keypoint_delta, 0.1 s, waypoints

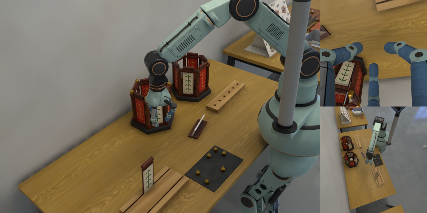R -38 822 1042, 0 100 1, -99 0 -14, 40, tips 0 -28 147, 25 14 147, -24 14 146. Base. Camera 1069, -3 59 81, 100 4 0

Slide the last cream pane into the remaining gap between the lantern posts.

R487508444504501499495500497t500500500i500500500m500500500 B500500500
